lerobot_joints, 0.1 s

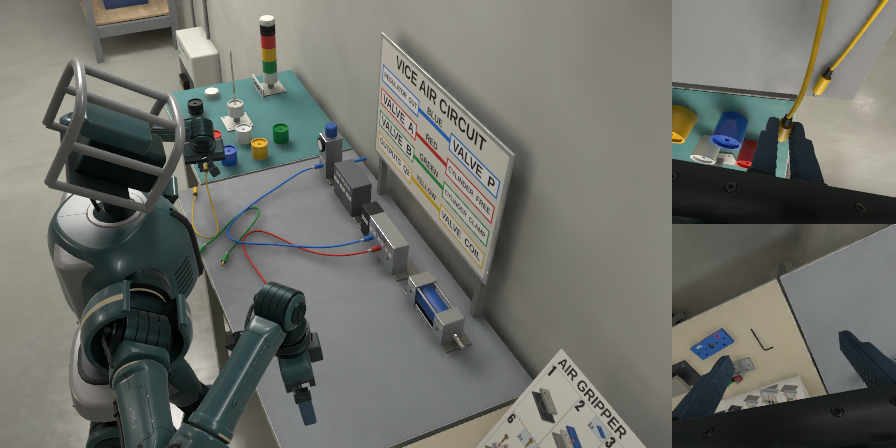R joints 148 85 -117 131 -72 105 -133, 306 -338 309, 14 0 -99, 0 100 0, 110. L joints 104 122 -117 116 48 -80 94, 200 633 85, -1 48 -88, -100 -2 0, 13. Torso joints 446. Base. Camera 195 -1023 1269, 18 74 -65, 98 -22 1
{"right_j1.pos": 148.1, "right_j2.pos": 85.2, "right_j3.pos": -116.5, "right_j4.pos": 130.9, "right_j5.pos": -71.5, "right_j6.pos": 105.0, "right_j7.pos": -133.0, "right_grip.pos": 100, "left_j1.pos": 103.9, "left_j2.pos": 121.6, "left_j3.pos": -117.3, "left_j4.pos": 116.4, "left_j5.pos": 47.5, "left_j6.pos": -80.4, "left_j7.pos": 94.0, "left_grip.pos": 11, "t1.pos": 445.9, "forward.pos": 0.0, "left.pos": 0.0, "turn_left.pos": 0.0}

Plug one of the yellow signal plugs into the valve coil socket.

{"right_j1.pos": 148.0, "right_j2.pos": 85.2, "right_j3.pos": -116.5, "right_j4.pos": 130.9, "right_j5.pos": -71.6, "right_j6.pos": 105.0, "right_j7.pos": -133.0, "right_grip.pos": 100, "left_j1.pos": 103.2, "left_j2.pos": 119.8, "left_j3.pos": -114.3, "left_j4.pos": 120.1, "left_j5.pos": 49.1, "left_j6.pos": -81.4, "left_j7.pos": 90.3, "left_grip.pos": 0, "t1.pos": 445.9, "forward.pos": 0.1, "left.pos": 0.0, "turn_left.pos": 0.0}
